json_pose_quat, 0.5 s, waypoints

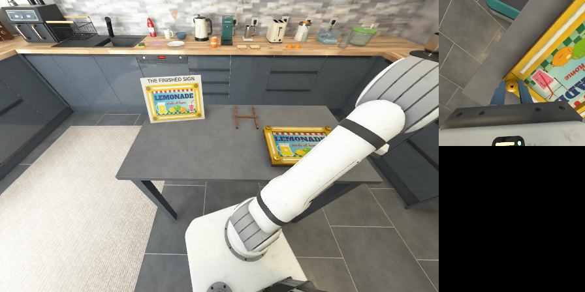R 178 -548 56, 0 0 -100, 89 45 0, 26. Base. Head -18 50. Camera -3 126 595, 61 -20 -77, -31 -95 0
{"arm": {"position": [0.178, -0.548, 0.056], "rotation": [0.000, 0.523, 0.853, -0.001], "gripper": 0.026}, "base": [0.000, 0.000, 0.000], "head": [-0.311, 0.874]}

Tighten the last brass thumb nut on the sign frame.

{"arm": {"rotation": [0.000, 0.522, 0.853, -0.001], "gripper": 0.041}, "base": [0.000, 0.000, 0.001]}
